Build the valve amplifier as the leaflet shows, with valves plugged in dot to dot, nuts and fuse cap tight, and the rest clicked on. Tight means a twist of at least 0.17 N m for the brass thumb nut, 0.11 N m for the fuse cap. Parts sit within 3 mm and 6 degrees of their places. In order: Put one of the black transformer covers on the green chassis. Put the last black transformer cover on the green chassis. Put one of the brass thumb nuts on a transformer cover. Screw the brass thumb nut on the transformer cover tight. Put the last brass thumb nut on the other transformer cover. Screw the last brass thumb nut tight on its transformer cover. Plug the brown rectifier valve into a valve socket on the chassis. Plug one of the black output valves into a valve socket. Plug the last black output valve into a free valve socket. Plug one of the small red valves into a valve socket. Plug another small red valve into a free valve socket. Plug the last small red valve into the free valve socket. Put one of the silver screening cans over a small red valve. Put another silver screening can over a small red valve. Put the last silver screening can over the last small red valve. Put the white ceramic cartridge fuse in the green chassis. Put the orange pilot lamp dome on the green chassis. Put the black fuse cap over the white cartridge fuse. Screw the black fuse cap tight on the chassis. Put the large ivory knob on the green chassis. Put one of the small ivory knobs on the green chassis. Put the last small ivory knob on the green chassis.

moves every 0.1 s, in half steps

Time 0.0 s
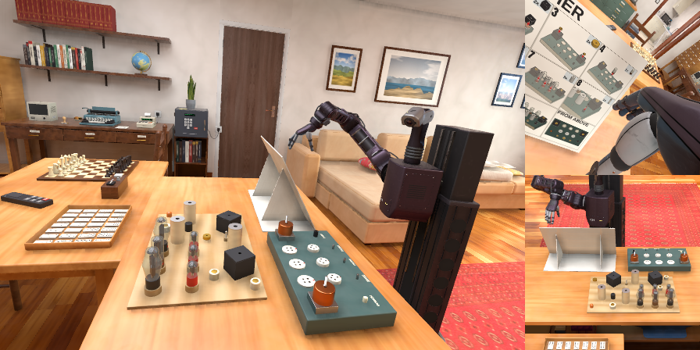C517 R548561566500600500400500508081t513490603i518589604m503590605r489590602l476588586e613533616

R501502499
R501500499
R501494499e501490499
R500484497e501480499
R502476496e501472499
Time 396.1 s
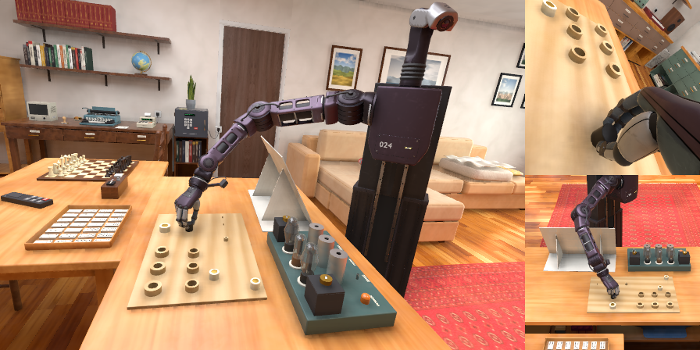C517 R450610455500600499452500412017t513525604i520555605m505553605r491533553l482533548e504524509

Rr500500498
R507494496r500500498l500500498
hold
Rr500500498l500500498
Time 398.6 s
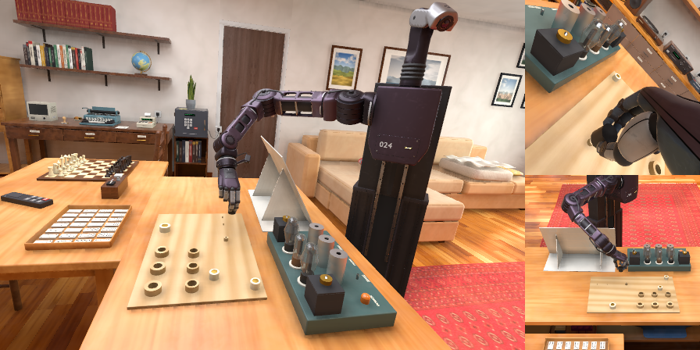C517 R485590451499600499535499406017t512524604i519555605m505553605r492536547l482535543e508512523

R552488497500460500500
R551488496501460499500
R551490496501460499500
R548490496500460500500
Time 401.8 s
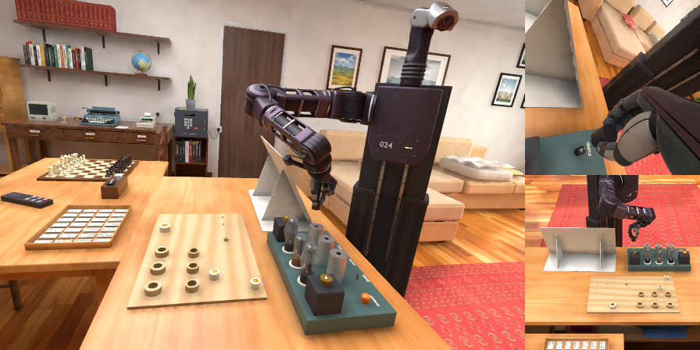C517 R548579446501600500551499586017t512524604i519555605m505553605r492536547l482535543e503509472

R520530501500460500500
R514532500500462500500
R510532502500464500500
R508530500500474500500
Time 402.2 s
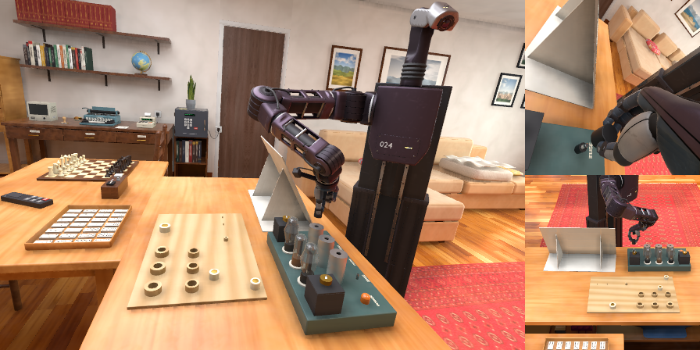C517 R550585446501600501527498596017t512524604i519555605m505553605r492536547l482535543e506511462

R506524500
R504514502
Re511450476
R504502502
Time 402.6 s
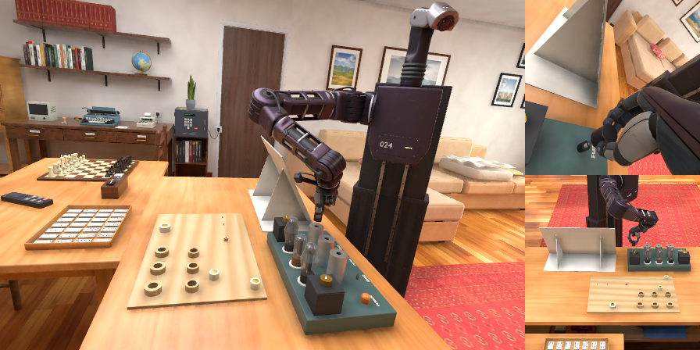C517 R550588446501600501524499597017t512524604i519555605m505553605r492536547l482535543e507512460

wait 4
R504502502
hold
Re512448475
R504502502
Re512448475
Re512448475
hold
hold
R506512500503498503500e500496497
R506526497e506500486
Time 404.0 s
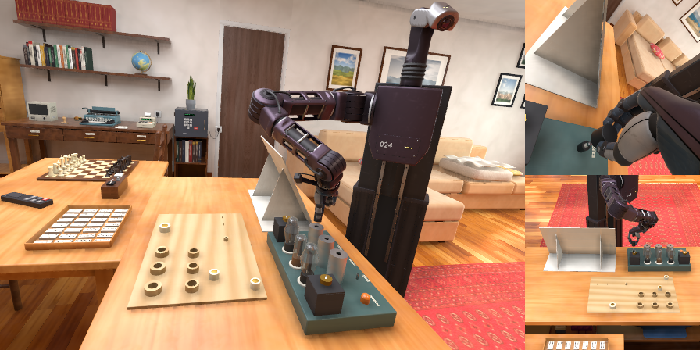C517 R551588446501600502524498597017t512524604i519555605m505553605r492536547l482535543e508513459

R506536497503498503500e509500480
R504538499e508502485
R503530500e506498489
R503520503e502494496
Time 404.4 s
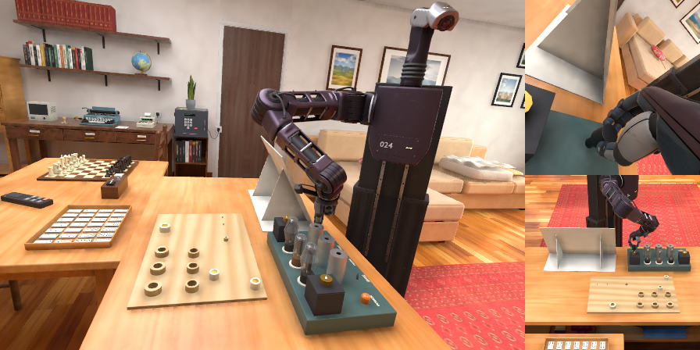C517 R551595445500600503523497597017t512524604i519555605m505553605r492536547l482535543e510513454

R503512500
R504512502
hold
hold
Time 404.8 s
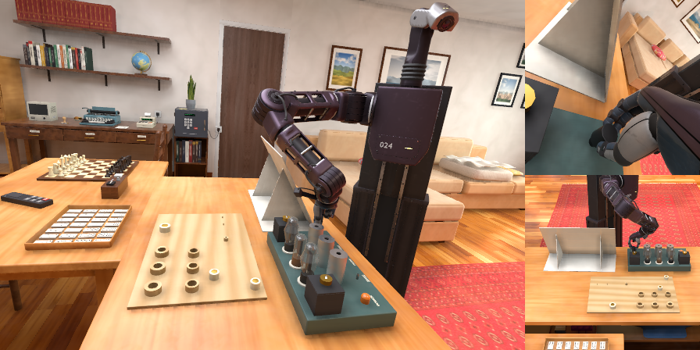C517 R551597446500600503523497597017t512524604i519554605m505553605r492536547l482535543e511513453

hold
hold
R503502500500506500500
R503502500500532500500
R503502500500562500500
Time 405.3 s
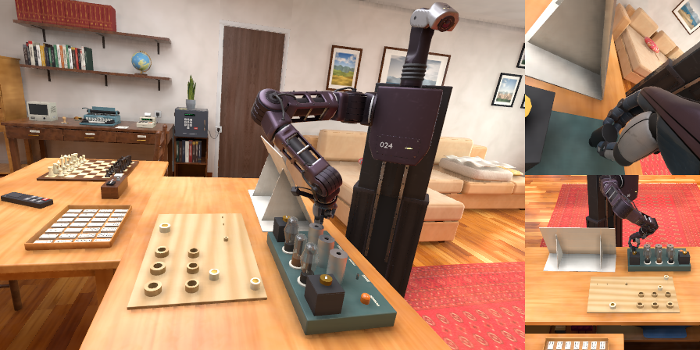C517 R551597446500600503531497595017t512524604i520555605m505553605r492536547l482535543e510513455

R503502500500580500500
R503502500500584500500
R503502500500584500500e472526598
R503502500499578501500t501509498i500494499m500494498
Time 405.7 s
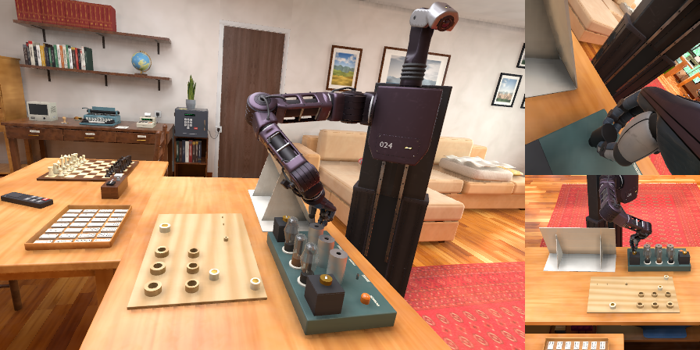C517 R551597445502600503582497558017t512524604i520555605m505553605r492536547l482535543e504516470

R503500503497554503500t500503499i500498499m500498499
R506500503497528506500t500499500i500501500m500501500
Rt501497500i499504500m500503500
R504500502t501496500i499505500m500504500
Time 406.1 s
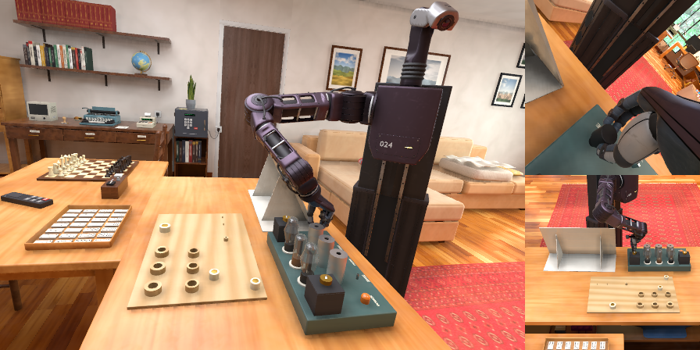C517 R551597446500600501591499541021t511522604i520556605m505555606r492536547l482535543e502517478

R504500502499498501500
Ri500501500m500504500r500500501l500500501
Rr500499503l500499503
R504502502500482500500i501500500r500497504l501498504
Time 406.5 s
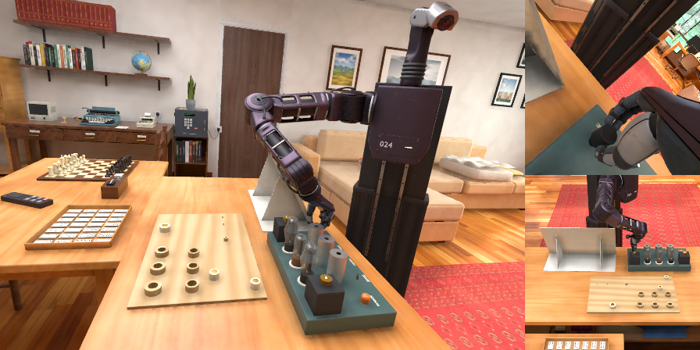C517 R551597446500600500591500542028t512519604i519559605m505559606r492535548l482534544e502517479

R504502502500448500500r500499505l501499504
R504502502501420501500l500500503
R504500502500410503500r500500502l500500503
R504500502500408503500t501500500r500500502e520496434
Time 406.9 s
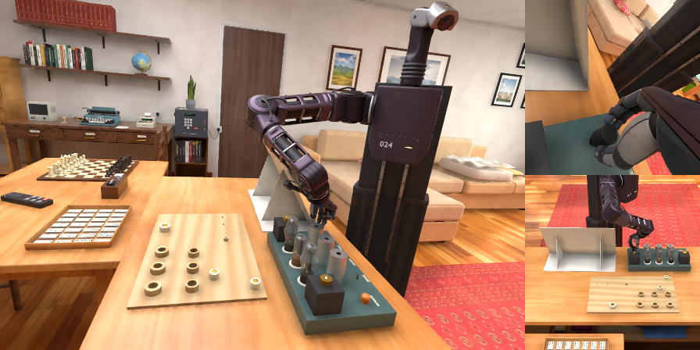C517 R551597446500600500563500578028t512519604i520559605m505560606r492534553l482533549e505518468

R504500502500410500500e528480424
R504502502500408500500r500500502e536462413
R504502502501408501500e539458419
R504500502500410503500t500504500i500496500m500494499e542466430
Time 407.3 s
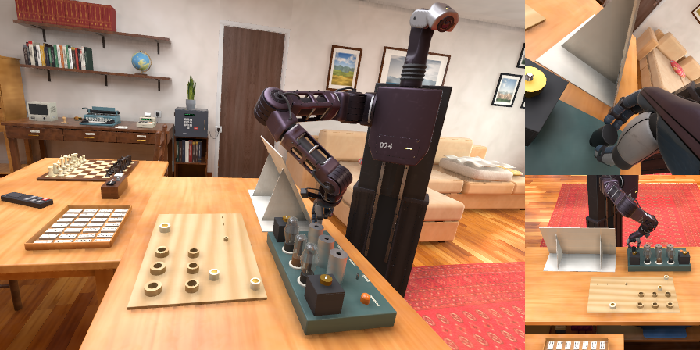C517 R551597446500600499504501600028t513519604i520559605m505560606r492534555l482533550e513512450

R504500502499410501500
R503502500500430500500t500504500i500496500m500495500e537470454
R501500501501464501500t500504500i500496500m500496500
R503500500501490501500t500499500i500496500m500501500
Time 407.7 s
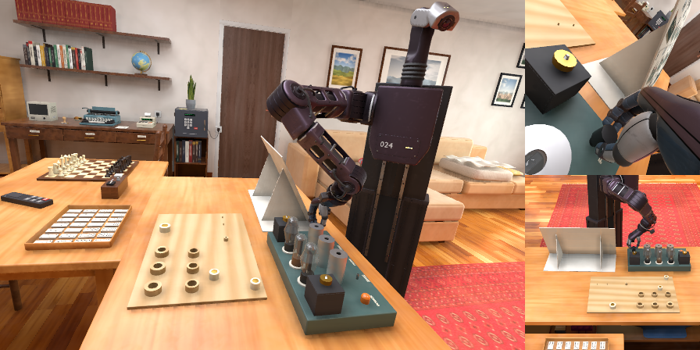C517 R551597446500600500457500590020t513522605i520555605m505554606r492534555l482533550e521507438

Rt500501500i499500500m500499500
R503502503500520500500t500510498i499496499m500495498r500500499l500500499
R504502502500552500500t501518495i499493498m500491497r500500497l500500498
R504502502500578500500t501516495l501500498
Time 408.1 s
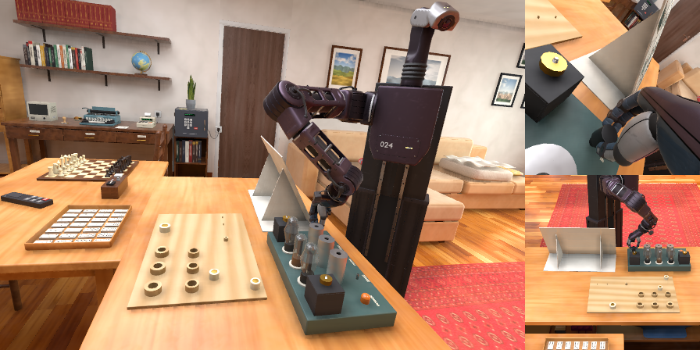C517 R551597446500600500478500598018t512524604i520554605m505554605r492534553l482533548e519508441

R504502502499588501500t502516495i499492498m500491497r500500498l501500498
R503502503499588501500r500500498l501500498
R504502502500588500500t503519494i498491497m499490496r500500498l500500498
R503502500500588500500t504520493r500500498l500500498e449528600
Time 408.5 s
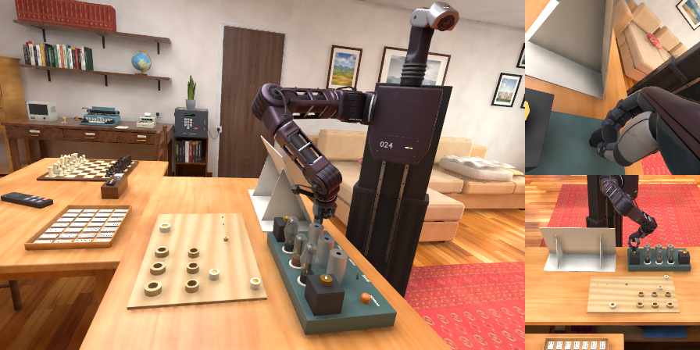C517 R551597446499600500532500595017t512523604i520553605m506553605r492534551l483533546e511510453

R503502500500588500500t504522492i498490496m499489495r500500498l500500498e453538610
R503500503500590500500t503522492r499500498e461536613
R503500503500588500500r499501498l500501498
R504500502499572501500t502511497i499494499m500494498r500500499l500501500
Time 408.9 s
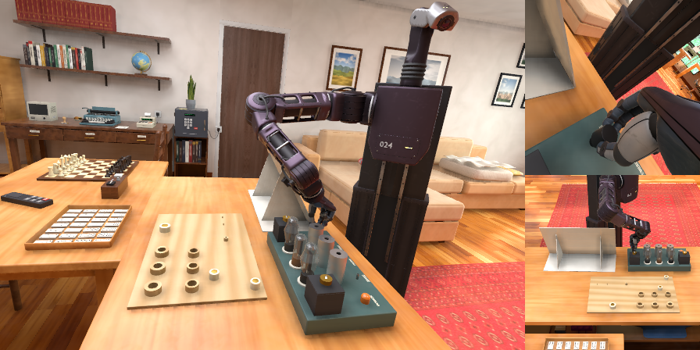C517 R550597446500600501585500553017t512524604i520553605m505553605r491534549l482534544e503516473

R504500502499542501500t501500500i500501500m500500501r501500501l500500501
R504502502500518500500t501498500i500502500m500502500
Rt501496500i500504500m500504500r500500501
Rt501497500i500504500m500504499
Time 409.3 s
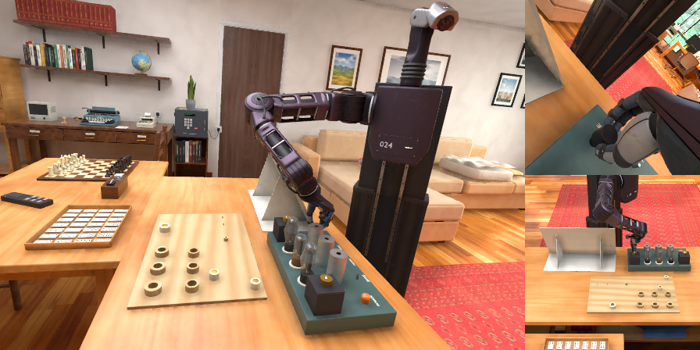C517 R550597446500600501591500541024t513520604i520557605m505556606r492534550l482533545e502516478

hold
Rt500499500i500502500m500503500r500500502l500500501
R506500500499494501500r500500503
R506500500499464501500r500500503l500500501
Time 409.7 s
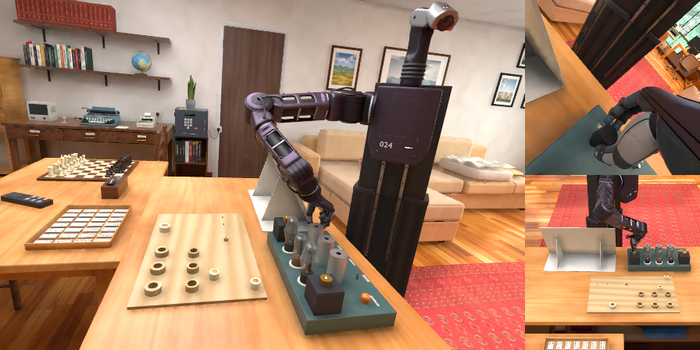C517 R550597446500600501591500542028t513519604i520559605m505559605r492534552l482533546e502516478

R506500503497432500500r499501503l500500501e511498448
R506500503500416500500r500500502l500500501
R504500502500412500500r500500502l500500501
R504502502499412501500l500500501
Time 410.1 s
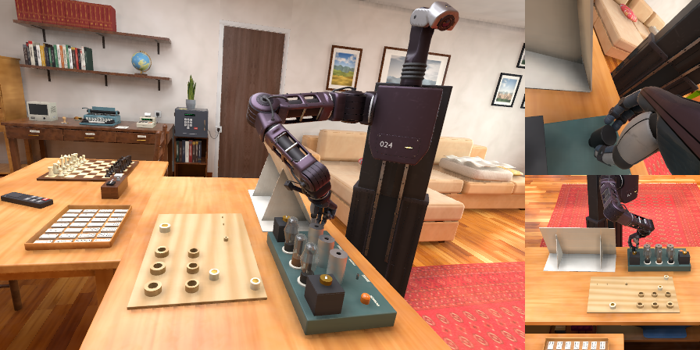C517 R551597446501600499551500586028t513519604i520560605m505560605r492534555l482533547e505516466

R504502502499412501500l500500501e527482430
R504502502500410503500l500500501e533472425
R504500499501412501500t500505500i500495500m500495500l501500502
R504500502501412501500
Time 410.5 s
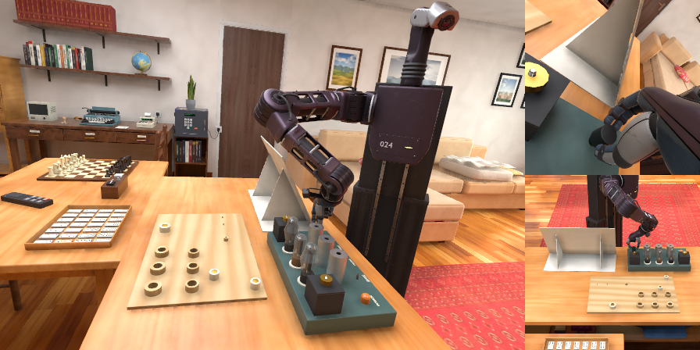C517 R551597446501600499491501600023t513521604i520557605m505557606r492534555l482533549e513513450

R503502503500418500500t500505500i500495500m500494500
R501502501500446500500t500499500i500499500m500494500
Ri500501500m500494500
Rt499509498i500496499m500497498
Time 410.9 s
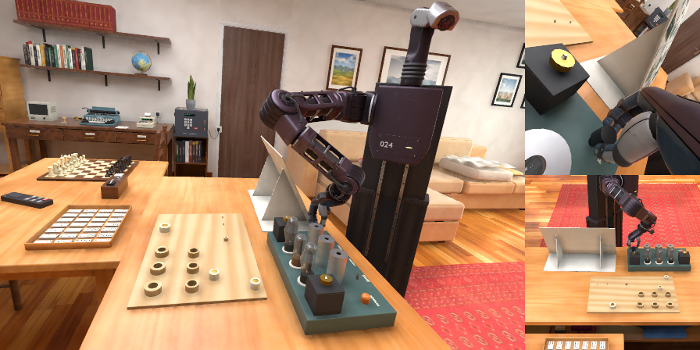C517 R551597446501600500460501592021t514521605i520555605m505553606r492534555l483533549e517513444

R504502502499508501500t500517496i499492498m500495497r500500497l500500498
R504502502499538501500t500513497i499494499m500497498
R504502502500572500500t501513496m500495497l500500498e479464525
R503502503500592500500t501515496i499493498m500493497r500500498l500500498
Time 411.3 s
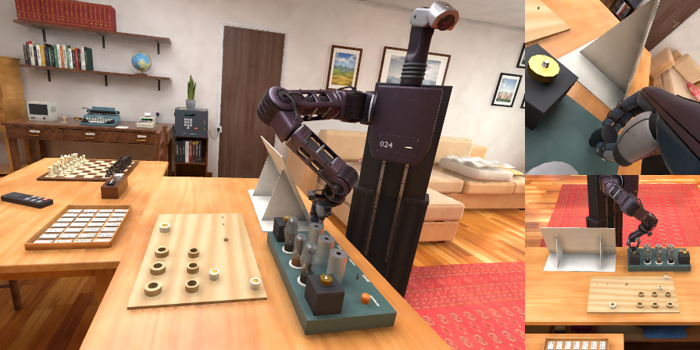C517 R550597446501600499491501600018t513523604i520553605m505553605r492534552l482533547e515511446

R504500502500596500500t502518495m500493497r500500498
R504500502500596500500t503519494i499492497m500491496r500500498l500500498
R504500502500596500500t503520493r500500498e453528599
R506500503500596500500t503522492i498491497m499490496r500500498l500501498e456542616
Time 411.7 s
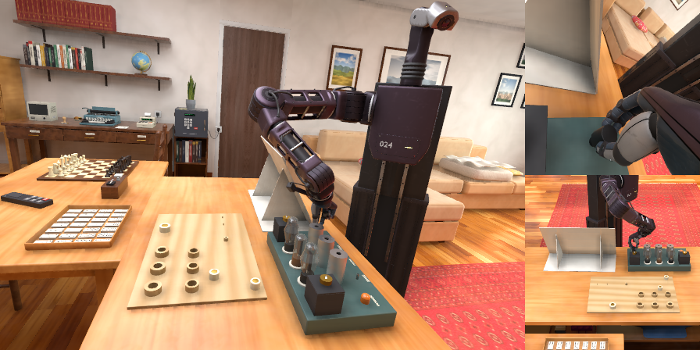C517 R551597446500600499555501583017t513524604i520553605m505553605r492534550l482533545e508512459

R506500503500596500500r500500498
R506500503500594500500r500501498l500501498
R506500503500588500500t502516495i499493498m500492497l500500499e483518601
R506500503500562500500t501506499i500497499m500497499r500500501l500500501
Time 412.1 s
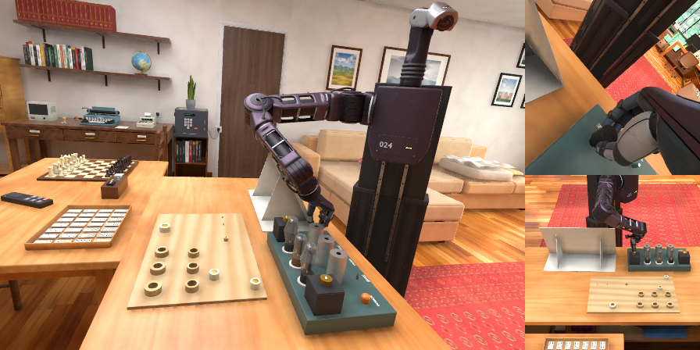C517 R550597446500600500594500534017t513524604i520553605m505553605r492534548l482534543e502517479

R506500503499532501500t500499500i500501500m500501500
R506500500499510501500t501497500i500503500m500503500
Rt501496500i500505500m500505500
hold
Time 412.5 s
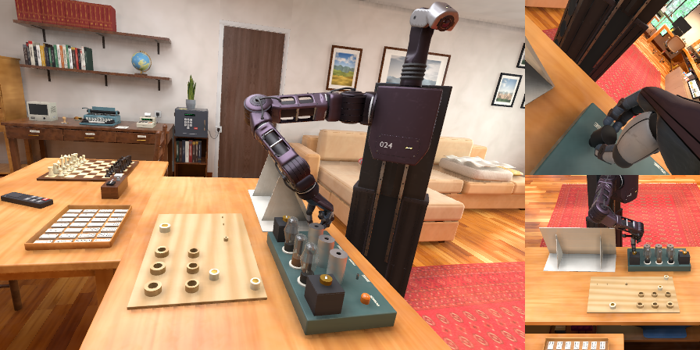C517 R551597446500600499596501526024t513520605i520556605m504557605r492534549l482534545e502518484

Ri500503500r500500501l500499501
Ri500502500r500500503l500500501
R504502502501478501500m501501500r500500503l500500503
R504502502501442501500r500500503
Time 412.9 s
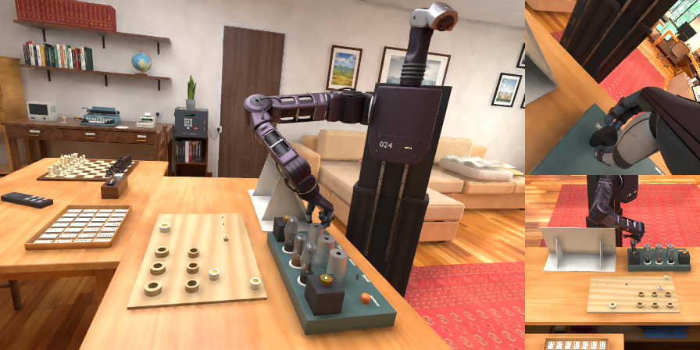C517 R550597446499600499595501531028t513519605i520559605m505559606r492534552l482534546e502518483

R506502500500414500500r499500503l500499503
R506502500500404500500l501499503e516500421
R504502502500402500500r500500502l500500501
R504500502500402503500l500500501e527480414
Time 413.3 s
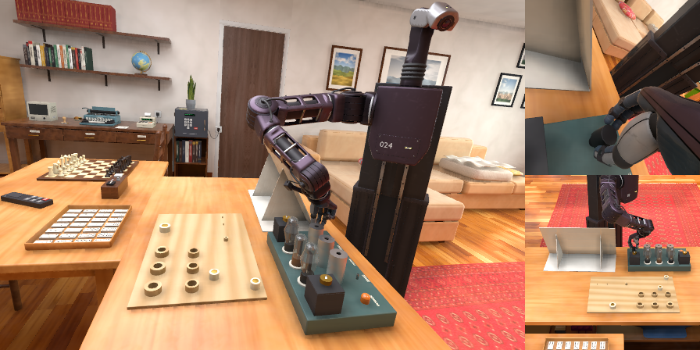C517 R551597446501600499552501585029t513518605i520560605m505560606r492534555l482533549e505518467

R504500502500402503500e532474415
R503500500500402503500e539458411
R504502502501402501500t500506500i500496500m500494500e540466423
R503500500500404500500e547460425
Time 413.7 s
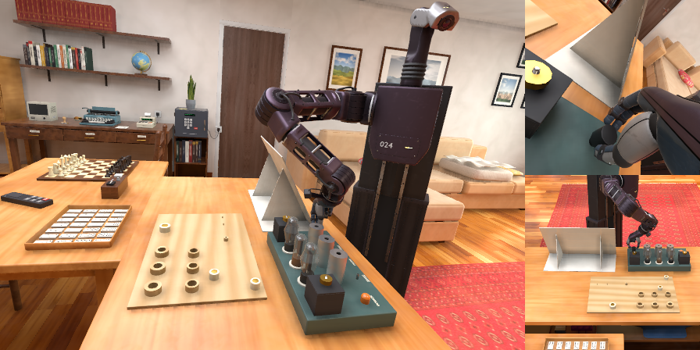C517 R551597446501600499486501599024t513521605i520557605m505557606r492534555l482533550e513512449

R504500502500422500500t500506500i500496500m500494500
R503502503501458501500t500500499i500496500m500494499e518482478
Ri500495500m500499499
Rt499507498i499498499m500497498
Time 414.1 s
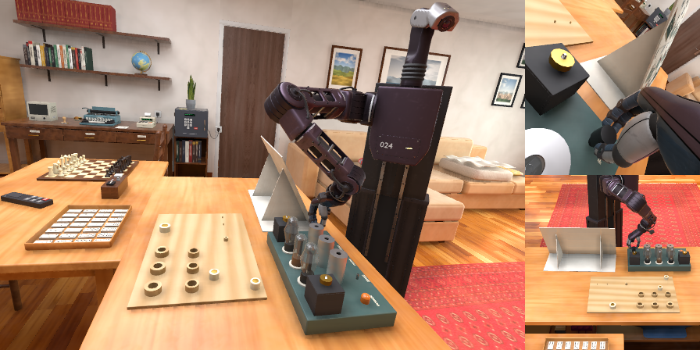C517 R551597446501600500460500592020t514521604i520553605m505553605r492534555l482533550e520508440

R503500500500522500500t500518496i499497499m500495498r500500498l501500498
R506502500500556500500t501523493i499494498m499491497
R504502502499584501500t500518495i499494498m499492497r500500497l501500498
R503502503499596501500i499493498l500500498
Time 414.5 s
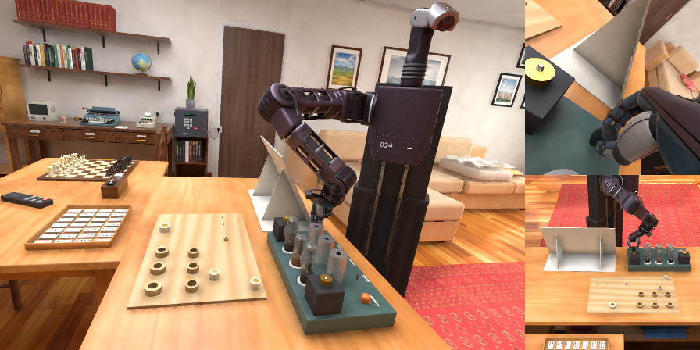C517 R550597446500600499500501600017t513524604i520554605m505554605r492534553l483533548e515509445

R504500504500598500500t501519494i499492498m500490496r500500498l500500498
R506500503499596499500t502522492i499492497m500489495r500500498l500500498e451518596
R506502503500596500500t502523491r500500498l500500498e453530608
R506502503500596500500r500500498e460542618
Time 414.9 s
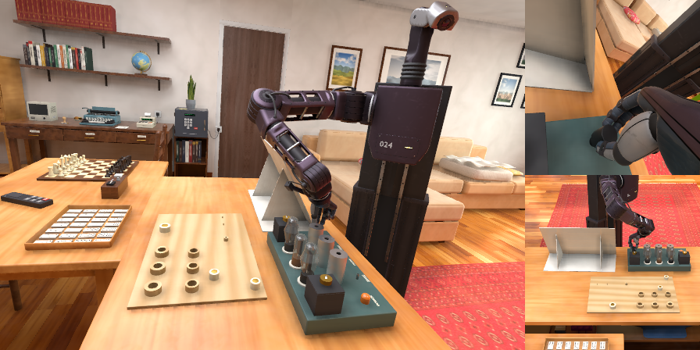C517 R550597446500600499562501578017t513524604i520553605m506553605r492534550l482533545e506513462

R506500503500596500500t502523492r500500498l500501498
R506500503500596500500
R506500503500578500500t501512497i499496499m500494498
R506500503500546500500t501500500i500501500m500499500r500500501l500499501
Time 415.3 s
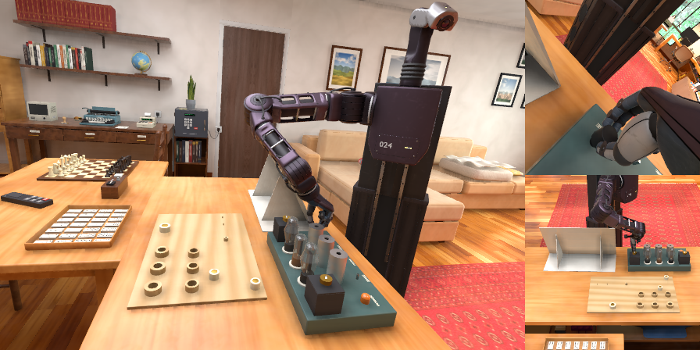C517 R550597446500600500594500535017t512524605i520553605m506554605r492534549l482534544e502517481

R506500500499518501500t501498500i500502500m500502500
R506500500499506501500t501497500i500504500m500504500
Rt501497499i500504500
Rm500503500
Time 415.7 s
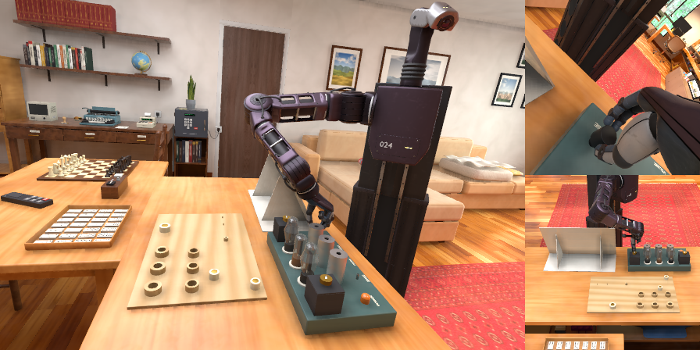C517 R551597446499600499596501526025t513520604i520557605m506558605r492533550l482533545e502517484

R504502502t500498500i500501500m500502500r500500501l500500501
R504502502500492500500t500499500i500501500r500500503l500500503
R504502502500462500500
R504502502501428501500i500501501r499500503l500500503e510500435
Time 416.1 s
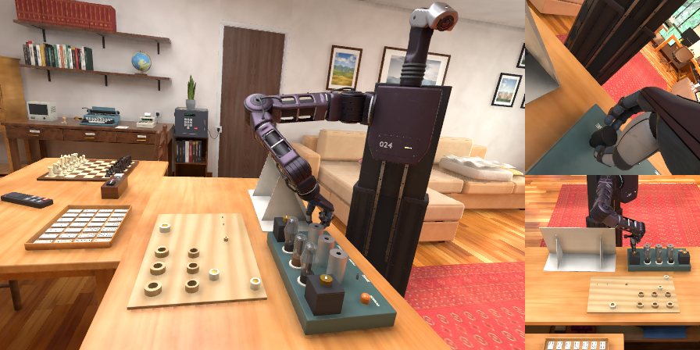C517 R551597446500600499591500542028t513518604i520559605m506559605r492533553l482533548e502517482

R506502500501406501500r499500503l501499502
R504502499501400501500i500501500r500500502l500500501
R504500502500400500500l500500501e522498427
R503500503499402501500e529482420
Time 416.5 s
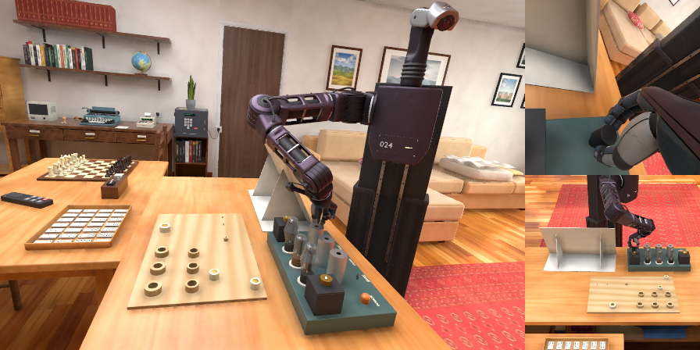C517 R551597446501600499551500586028t513519604i520560605m506559605r492533555l482533549e506517464

R504500502499404501500e535470418
R503502500500404503500t500504501i500496501m500494500e541464418
R503502500501404501500e545462422
R504500502501408501500t500505500i500495500m500494500e546466432
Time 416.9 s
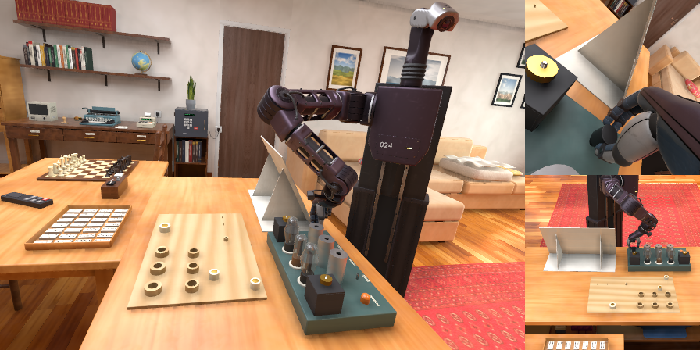C517 R551597446501600499478501598022t513521605i520557606m506555606r492533555l482533550e515511446

R504500502500440500500t500506500i500493500m500499500
Rt499501499i500493499
Rt499504499i499496499m499496498
R501502501500508500500t500513496i498494498m499491497r500501499l501500499
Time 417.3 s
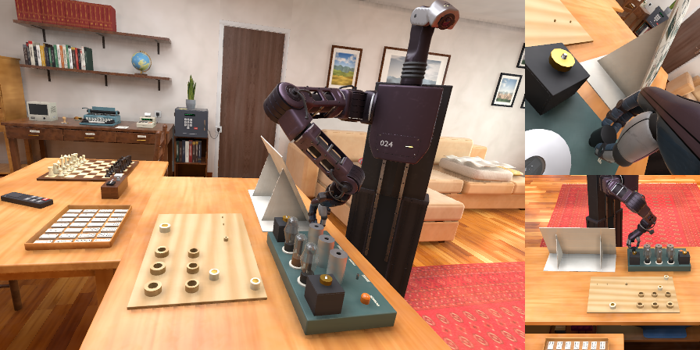C517 R550597446501600499461501592019t513522605i520553606m505553605r492533555l482533550e520509440

R503502500501538501500t501518494i498493497m499491496r500500497l501500498
R506500500501572501500m500492497
R504500502499592501500t502517495r500500498l501500498
R504500502499596501500i499492498m500491497r500500498l500500498
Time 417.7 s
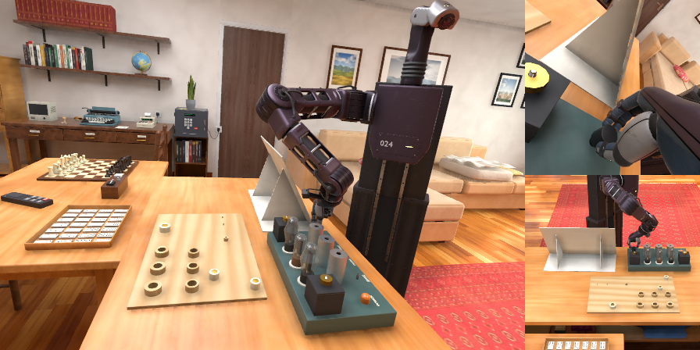C517 R551597446500600499508501600017t513523604i520553605m505553605r492534552l483533547e514510447

R504500502500596500500r500500498
R504500502500596500500t502519494i499491497m499490496r500500498l500500498e452522600
R504500502500596500500t502520494r500500498e454532615
R504500502499594501500r500500498l500501498e464536616
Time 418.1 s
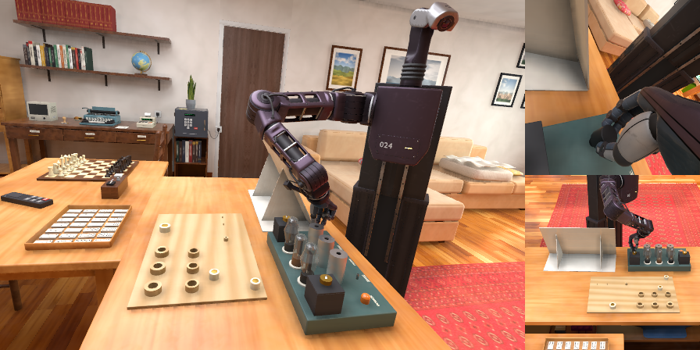C517 R551597446500600500563500578017t513523604i520553605m505553606r492533550l482533545e505514465

R503500503499594501500m500490496
R506500503500588500500t502516495i498493498m500492497
R504500502500562500500t501505499i499498499m500497499l500499500
R504500502500530500500t500499500i500501500m500501500r500500501l500499501
